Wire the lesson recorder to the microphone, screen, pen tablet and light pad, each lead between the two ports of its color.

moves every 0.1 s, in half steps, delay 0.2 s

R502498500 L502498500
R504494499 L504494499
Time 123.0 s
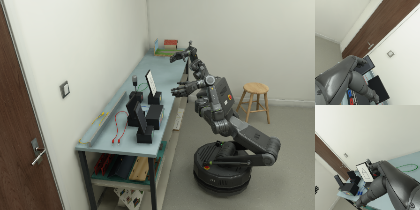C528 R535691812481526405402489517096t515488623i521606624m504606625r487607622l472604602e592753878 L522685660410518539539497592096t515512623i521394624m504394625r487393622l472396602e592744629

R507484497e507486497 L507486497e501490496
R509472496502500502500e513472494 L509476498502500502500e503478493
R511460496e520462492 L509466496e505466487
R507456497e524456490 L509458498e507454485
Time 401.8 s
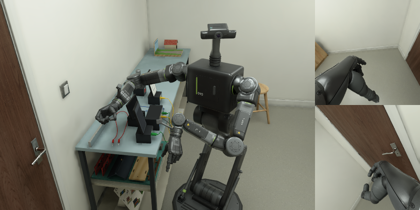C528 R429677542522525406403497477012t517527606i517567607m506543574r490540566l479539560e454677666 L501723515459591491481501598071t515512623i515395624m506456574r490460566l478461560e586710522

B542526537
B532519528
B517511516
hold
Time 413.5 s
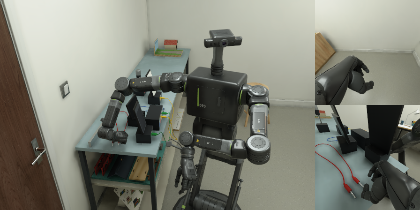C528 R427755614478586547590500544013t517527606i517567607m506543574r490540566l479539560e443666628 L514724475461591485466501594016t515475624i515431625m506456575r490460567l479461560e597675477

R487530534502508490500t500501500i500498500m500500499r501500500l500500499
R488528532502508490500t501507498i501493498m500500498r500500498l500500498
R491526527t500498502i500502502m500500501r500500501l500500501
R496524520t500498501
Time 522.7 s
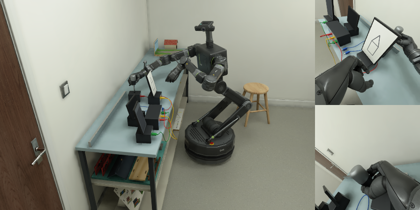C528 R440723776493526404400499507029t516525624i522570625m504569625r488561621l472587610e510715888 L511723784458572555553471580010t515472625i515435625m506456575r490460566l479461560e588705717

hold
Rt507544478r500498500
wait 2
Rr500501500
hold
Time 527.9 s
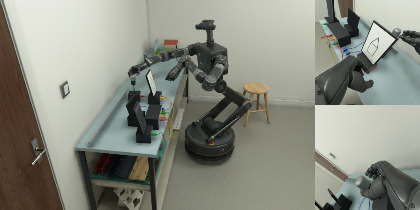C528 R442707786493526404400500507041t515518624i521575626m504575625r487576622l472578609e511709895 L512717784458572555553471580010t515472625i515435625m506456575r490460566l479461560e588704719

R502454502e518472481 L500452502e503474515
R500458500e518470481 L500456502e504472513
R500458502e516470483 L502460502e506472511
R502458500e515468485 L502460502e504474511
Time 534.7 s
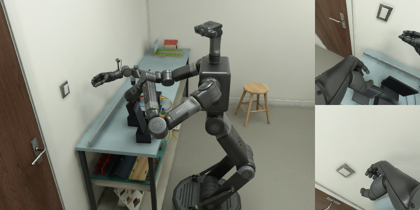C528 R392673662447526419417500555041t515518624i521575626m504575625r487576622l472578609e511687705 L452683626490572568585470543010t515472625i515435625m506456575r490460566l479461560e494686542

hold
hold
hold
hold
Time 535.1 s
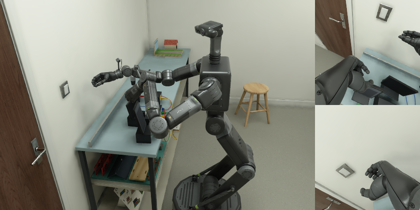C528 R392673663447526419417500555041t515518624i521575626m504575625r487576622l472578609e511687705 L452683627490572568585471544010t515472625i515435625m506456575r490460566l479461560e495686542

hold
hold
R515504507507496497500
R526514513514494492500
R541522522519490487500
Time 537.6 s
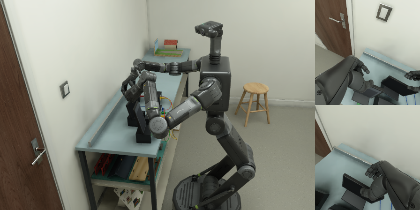C528 R441708687511594469403517517041t515518624i521575626m504575625r487576622l472578609e526682735 L452683627490572568585471544010t515472625i515435625m506456575r490460566l479461560e495687542

hold
hold
hold
hold
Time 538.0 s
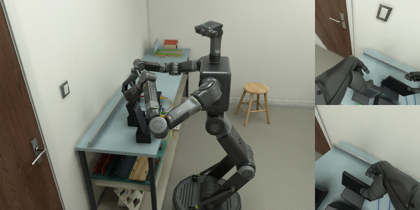C528 R441708687512594470403518517041t515518624i521575626m504575625r487576622l472578609e526682735 L452683627490572568585471544010t515472625i515435625m506456575r490460566l479461560e495687542

R502498498
hold
hold
R502498498
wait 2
R505514497
R507532493
R510548490
R510552490
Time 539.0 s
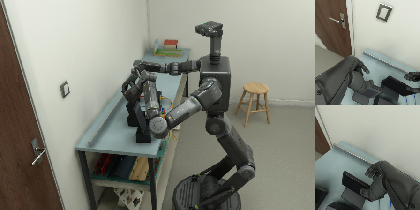C528 R442712686513594470403519517041t515518624i521575626m504575625r487576622l472578609e526683735 L452683626490572568585471544010t515472625i515435625m506456575r490460566l479461560e495687542

R510552490
R510546492
R507534493
R507522495
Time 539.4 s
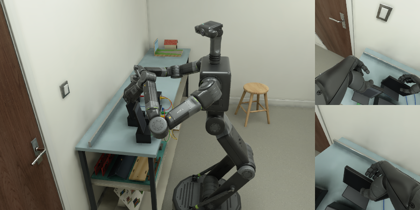C528 R444722685513594470403518517041t515518624i521575626m504575625r487576622l472578609e529689734 L452683626490572568585470544010t515472625i515435625m506456575r490460566l479461560e495687542

R503510496
hold
hold
hold
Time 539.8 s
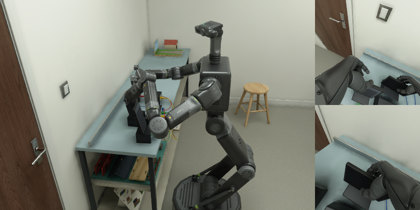C528 R444726684512594470403518517041t515518624i521575626m504575625r487576622l472578609e529690734 L452683626490572568585471544010t515472625i515435625m506456575r490460566l479461560e495687542

Rt500506500i500494500m500495500r500495500l500495500
hold
Rt500506500i500494500m500495500r500495500l500495500
Rt500505500i500494500m500495500r500495500l500495500
Rt500504500i500494500m500495500r500495500l500495500
Rt500504500i500493500m500495500r500495500l500495500
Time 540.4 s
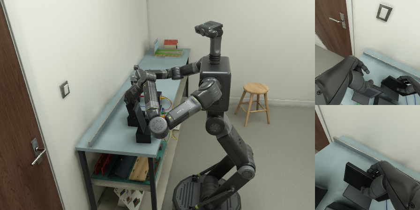C528 R444726684512594470403518517029t515524624i521568626m504570625r487571622l472573609e529690734 L452683626490572568585471544010t515472625i515435625m506456575r490460566l479461560e495687542

Rt500505500i500493500m500495500r500495500l500495500
Rt500505500i500493500m500495500r500495500l501495500
Rt500504500i500493499m500495500r500495500l501495500
Rt500505500i500498499m500495500r500495500l500495500
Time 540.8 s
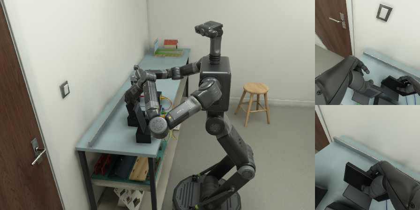C528 R444726684512594470403518517019t515529625i521561626m504564625r487565622l472567609e529690734 L452683626490572568585470544010t515472625i515435625m506456575r490460566l479461560e495687542

Rt500505500m500495500r500495500l500495500
Rt500505500m500495500r500495500l500495500
Rt500501500m500499500r500494500l500494500
Rt502518493i499488496m500495497
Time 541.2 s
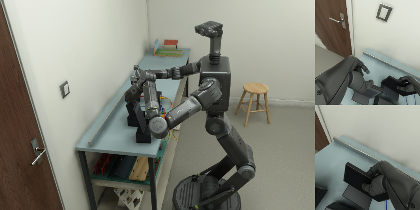C528 R444726684512594470403518517009t515534625i521559626m504558626r487558622l472560609e529690734 L452683627490572568585470544010t515472625i515435625m506456575r490460566l479461560e495687542

Rt504534483i499479492m501491495r501495498
Rt507545472i499473487m501487493r501492497
Rt506543473
Rt506543473i498473486m500486493r501492497l501497499
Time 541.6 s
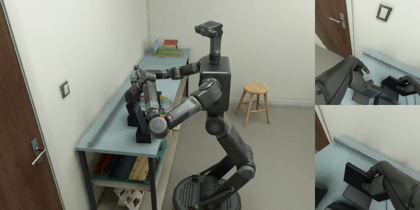C528 R444726684513594470403518517006t516536624i521558626m504557625r487555622l472555609e529690734 L452683627490572568585470544010t515472625i515435625m506456575r490460566l479461560e495687542

hold
Rr502491496
hold
R504496499
R509494498501502504500
R517492495502502509500
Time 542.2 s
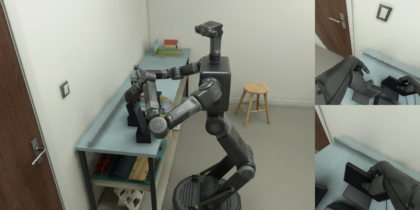C528 R444726684512594470403518517005t516537624i521558626m503557625r487555622l472554609e530690734 L452683627490572568585470544010t515472625i515435625m506456575r490460566l479461560e495687542

R526488493504502513500
R530486492505502515500
R530488492505502515500
R528488491506502513500
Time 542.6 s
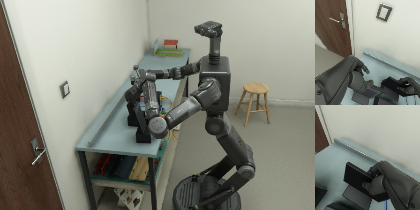C528 R446725683507595471402513517005t516537624i521558626m503557625r487555622l472554609e532691736 L452683627490572568585470544010t515472625i515435625m506456575r490460566l479461560e495687542

R520488494502500509500
R509486496
R500480498
R496472497500502500500
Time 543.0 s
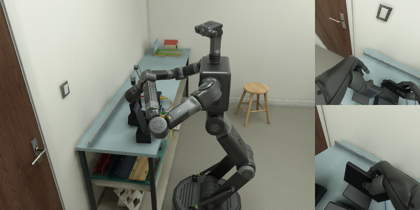C528 R450723682498596474402503517005t516537624i521558626m503557625r487555622l472554609e537693739 L452683627490572568585471544010t515472625i515435625m506456575r490460566l479461560e495687542

R486464497500504502500t505543474l500499500
R476454497t506544473i498473487m502488494r501493497l501499500
R468456498500506502500
R462452499502510500500e463478479
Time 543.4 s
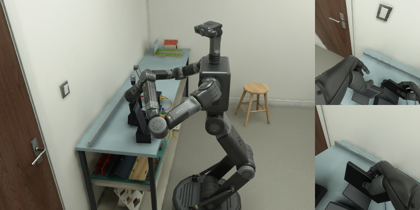C528 R449722682498596473402504519005t516537624i521558626m503556625r488554622l473553609e536692738 L452683627490572568585470544010t515472625i515435625m506456575r490460566l479461560e495687542

R456462496502514500500e460480474
R451470492502516502500e459484468
R453486491500518500500e463490462
R453484491500520502500e463488460
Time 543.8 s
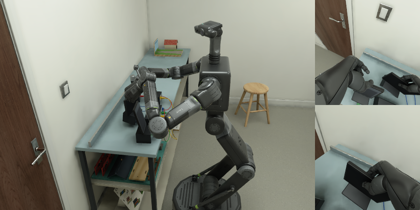C528 R440716681496596474403503526005t516537624i522558626m504556625r488554622l473553609e527689732 L452683627490572568585470544010t515472625i515435625m506456575r490460566l479461560e495687542

R455486489502520502500e465488461
R457488490502520500500e465488459
R463490491500520500500e467488459
R467488494500520500500e473488462
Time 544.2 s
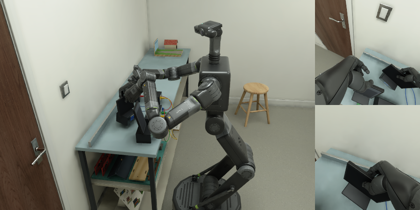C528 R430716680492596474407503537005t516537624i522558626m504556625r488554622l473553609e522688726 L452683627490572568585470544010t515472625i515435625m506456575r490460566l479461560e495686542

R472492497502516500500e476488467
R476496499502514500500e479490470
R484502501e486494479
R489504502500506502500e491498484
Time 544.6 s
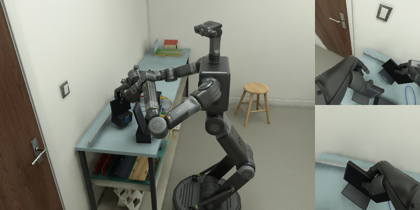C528 R423718678490596476413503549005t517537624i522558626m504556625r488554622l473553609e517687718 L452683626490572568585470544010t515472625i515435625m506456575r490460566l479461560e495686542

R495504503e496500491
R500502502e497500493
R502498500e497498495
R502494500e497496495
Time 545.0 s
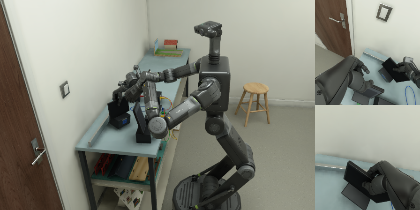C528 R419722678488596476416503554005t517537624i522558626m504556625r488554622l473553609e515687715 L452683626490572568585470544010t515472625i515435625m506456575r490460566l479461560e495686542

R498494508497500493500e492490490
R491498515494500489500e487484485
R484500519491500486500e483480480
R484500519489500486500e482478478
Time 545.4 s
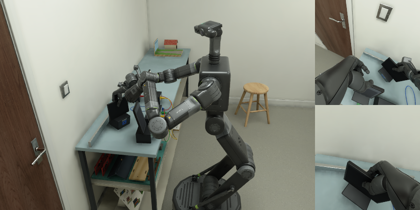C528 R418723678489596475416504553005t517537624i522558626m504556625r488554622l473553609e515687714 L452683626490572568585470544010t515472625i515435625m506456575r490460566l479461560e495686542

R489504516490500488500e482480478
R491502515492500490500e483478480
R491502513492500490500e482476476
R493502513494500489500e485476473
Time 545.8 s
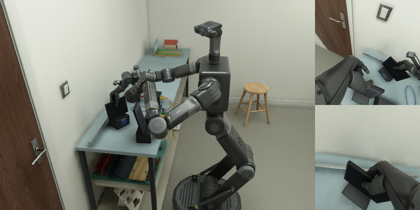C528 R414725681497595469416515553005t517537624i522559626m504556625r488554622l473553609e512684710 L452683626490572568585470544010t515472625i515435625m506456575r490460566l479461560e495686542

R498500510496500491500e488482477
Re494490491
hold
hold
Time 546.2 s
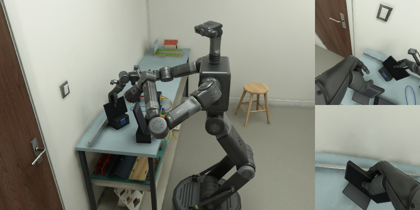C528 R412726682503593464417522552005t517537624i522558626m504556625r488553622l473552609e509680706 L452683626490572568585470544010t515472625i515435625m506456575r490460566l479461560e495687542

hold
R507508507t501525489i498486494m500494497r500497499
Rt499500500i500499500m500499500r500501500
Rt500499500i500501500m500501500l500501500
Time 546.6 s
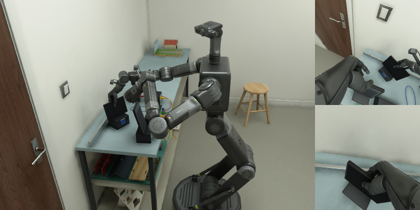C528 R412726682503593464417522552005t517537624i522558626m504556625r488553622l473552609e509680706 L452683626490572568585470544010t515472625i515435625m506456575r490460566l479461560e495687542

R506508509t500500499i501503500m500503500r500503500l500502500
Rt500501499i500503500m500504500r500503500l500503500
Rt499501499i500504500m500504500r500503500l500504500
Rt498496499i500507500m500508500r500510500l500511500
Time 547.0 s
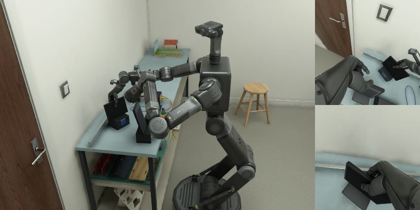C528 R412726682503593464417522552012t518531625i522560626m504557625r488555621l474554609e509680706 L452683626490572568585470544010t515472625i515435625m506456575r490460566l479461560e494687542

Rt497491499i500511500m500512501r500513500l498516501
Rt496486498i500513499m500515500r500516500l499518501
Rt498489499m500510500r500512500l499514500
R504502501500500500500t499496501i499504500
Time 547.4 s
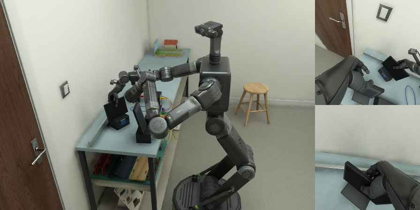C528 R412726683503593464418523552034t516522624i522571626m504571626r488569621l472570610e509680706 L452683626490572568585470544010t515472625i515435625m506456575r490460566l479461560e494687542

Rt500500501
R504496501t500502501
R503486505
R500470508
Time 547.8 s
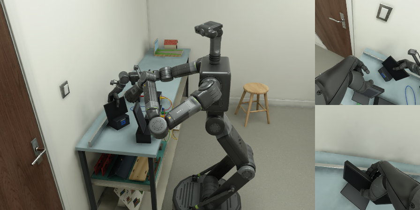C528 R412727683503593464418523552043t515517624i521575626m504575625r488576621l472578609e509680706 L452683626490572568585470544010t515472625i515435625m506456575r490460566l479461560e494687542

R497448514
R495434515
R495426517
R495432515
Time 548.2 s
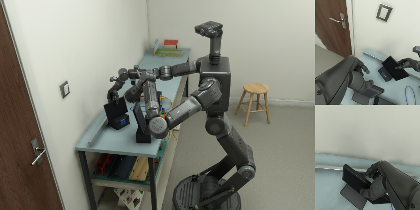C528 R411718686503593464418523552042t515518625i521575626m504575625r488576621l472578609e508676707 L452683626490572568585470544010t515472625i515435625m506456575r490460566l479461560e494687542

R498456512
hold
hold
hold
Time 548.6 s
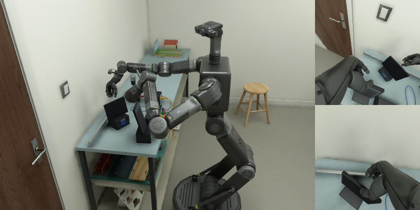C528 R410709688503593464418523552042t515518625i521575626m504575625r488576621l472578609e506671707 L452683626490572568585470544010t515472625i515435625m506456575r490460566l479461560e494687542

hold
R504498501
hold
hold
R504498501
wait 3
Rt500498500i500503500m500498499
Rt500491501i499511501m501486492r500492498l501497500
Rt500480501i496522501m501475476r501477484l503481495
Rt500474499i495524499m502472461r502465460l506465479
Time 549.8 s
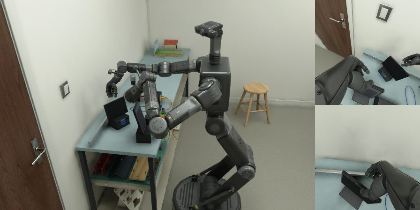C528 R410709688503593464418523552042t515518625i521576626m504575625r488576621l472578609e507671707 L452683626490572568585470544010t515472625i515435625m506456575r490460566l479461560e494687542

Rt501479497i496518496m502485462r502475453l506465458
Rm501494475l502482460
Rm500499490r501499486l501496477
Rm500499496l501501490
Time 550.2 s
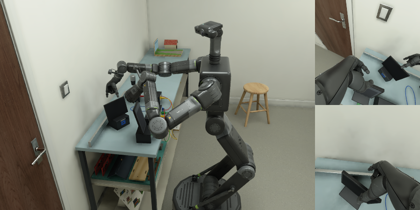C528 R410709688503593464418523552068t515490624i516603624m506545581r490540577l478538577e507671707 L452683626490572568585470544010t515472625i515435625m506456575r490460566l479461560e494687542

Rr500500498
Rr500500498l500501497 Li500499500
Rm500500499r500500498 Lt500507502i499490502
Rr500500498l500500499 Lt500521502i499476502
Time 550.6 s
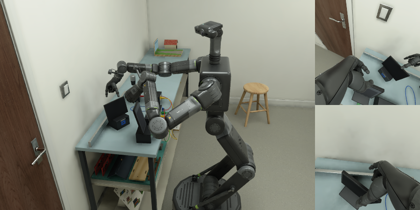C528 R410709688503593464418523552072t515488623i515606623m506544575r490540569l479539561e507671707 L452683626490572568585470544010t515472625i515435625m506456575r490460566l479461560e494687542

Lt500533500i500466499
Lt501533497i501470496
hold
Lt500510497
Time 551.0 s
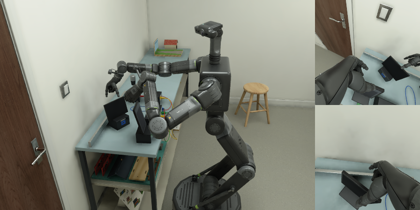C528 R410709688503593464418523552072t515488623i515606623m506544574r490540567l479539560e507671707 L452683626490572568585470544041t515491627i514412628m506456575r490460566l479461560e494687542

hold
hold
hold
hold
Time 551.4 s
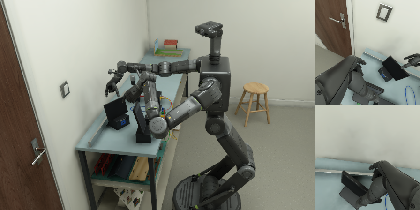C528 R410709688503593464418523552072t515488623i515606623m506544574r490540567l479539560e507671707 L452683626490572568585470544071t515512623i515395624m506456575r490460566l479461560e494687542

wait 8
R517478495t500509501i500489502 Lt500490502i500510502
R533454488500502500500t500515501i500484502 Lt500485502i500515502
R552430484498504502500t500516501i500483501e518498546 Lt500484499i499516496
R566420484498506502500t500513500i500487500 Lt500488493i500512491
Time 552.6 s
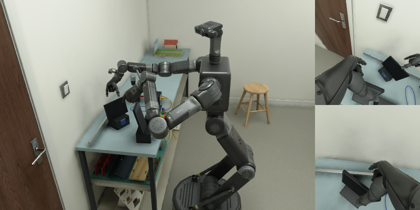C528 R412707687503593464418523552064t516493624i515600625m506544574r490540567l479539560e507671708 L452683626490572568585470544064t515507624i515400625m506456575r490460566l479461560e494687542

R579416491497508504500t499514500i499487500 Lt500489487i500511484
R588426499495510503500t499514500i499487500 Lt501490485i501510487
R597442515495512503500t500512500i500488500 Lt501490489i501510492
R604460530493516505500t500510500i500488500 Lt501488494i501509498
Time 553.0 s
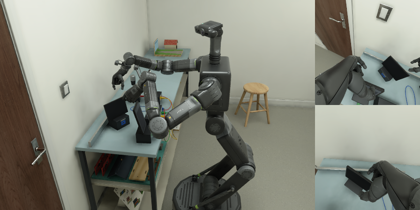C528 R425691684499593463420521556036t515511624i515581625m506544574r490540567l479539560e511672719 L452683626490572568585470543035t515489615i515420613m506456575r490460566l479461560e495686542

R605488547493520505500t500508500i500495500 Lt500493497i501504498m500500499r500500499l500500499
R601512556493522507500t500508500i500495500e577536576 Lt500499499i500502500m500501500r500499500l500499500
R592534563495522507500t501503499i501494499r500501499 Lt500499500i500502500m500501500
R583548563494524509500t502517495i503478494m500500498r500500497l500501498 Lm500500501
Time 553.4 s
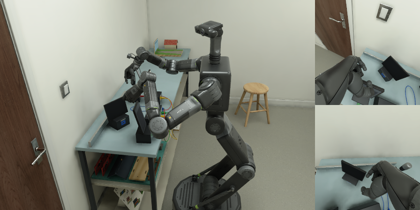C528 R448686693489591460428520566016t515525624i515569625m506544574r490540567l479539560e526679736 L452683626490572568585470543020t516478606i517429607m506456574r490460566l479461559e495687542

R578560562494524509500t501500500i500499500m500500501r500500499l500501500 Lt501497500
R572566559496524509500t501513497i502490497m500500499r500500499l500500499 Lt501493498i501508497m500500498r500500499l500500499
R569570556498526512500t499494503i499510503m500500501r500500501l500500501 Lt500499500i500500499m500500499r500501500l500501500
R567574554498526512500t499495502i499507502 Li500498500
